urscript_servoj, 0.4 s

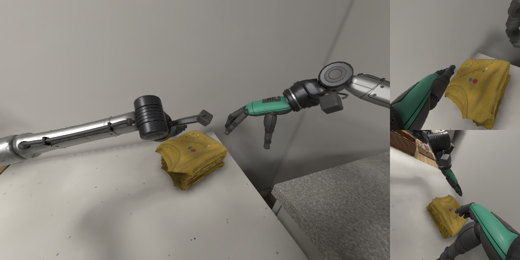R joints 109 66 -87 104 120 -59 -30, 516 -166 1025, 5 17 -98, 42 89 18, 96, tips 15 -11 123, 21 104 125, 4 104 126, -13 105 121, -28 103 103. L joints 97 38 -81 115 48 -86 82, 539 48 966, 12 -6 -99, -99 -8 -11, 28, tips 56 -104 75, 26 -141 100, 4 -153 102, -18 -144 98, -39 -120 89. Torso joints 201. Base. Head -2 22. Camera 173 -3 1269, 84 -3 -53, -3 -100 1
servoj([1.8971, 1.1547, -1.5099, 1.8153, 2.0909, -1.0220, -0.5301]) # right
rq_move(0) # right
set_thumb([0.015, -0.011, 0.123]) # right
set_index([0.021, 0.104, 0.125]) # right
set_middle([0.004, 0.104, 0.126]) # right
set_ring([-0.013, 0.105, 0.121]) # right
set_little([-0.028, 0.103, 0.103]) # right
servoj([1.6865, 0.6621, -1.4137, 2.0106, 0.8359, -1.5092, 1.4235]) # left
rq_move(180) # left
set_thumb([0.056, -0.104, 0.075]) # left
set_index([0.026, -0.141, 0.100]) # left
set_middle([0.004, -0.153, 0.102]) # left
set_ring([-0.018, -0.144, 0.098]) # left
set_little([-0.039, -0.120, 0.089]) # left
set_torso([0.201])
set_base([0.000, 0.000, 0.0000])
set_head([-0.0340, 0.3847])

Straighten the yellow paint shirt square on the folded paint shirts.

servoj([1.8950, 1.1540, -1.5111, 1.8142, 2.0906, -1.0206, -0.5316]) # right
set_thumb([0.015, -0.010, 0.124]) # right
set_middle([0.004, 0.104, 0.125]) # right
set_little([-0.028, 0.104, 0.103]) # right
servoj([1.6586, 0.7136, -1.4841, 2.0802, 0.6960, -1.2950, 1.3076]) # left
set_thumb([0.055, -0.104, 0.075]) # left
set_index([0.027, -0.143, 0.097]) # left
set_ring([-0.018, -0.145, 0.098]) # left
set_little([-0.040, -0.123, 0.085]) # left
